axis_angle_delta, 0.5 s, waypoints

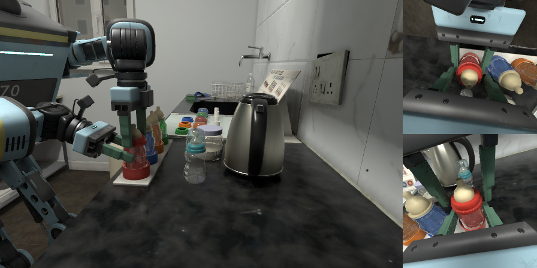R 552 -92 66, 92 20 -34, 21 -98 0, 55. L 557 -89 104, 1 -1 -100, -10 99 -1, 68. Base. Camera 856 -582 276, -25 93 -27, 96 27 3

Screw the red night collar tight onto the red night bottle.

right position: 0.0 0.1 0.0; rotation: -0.95 0.26 -0.16 0.3; gripper: 4.5
left position: 0.0 0.0 0.0; rotation: 0.07 -0.01 1.00 1.3; gripper: 4.6
base: 0.0 0.0 0.0
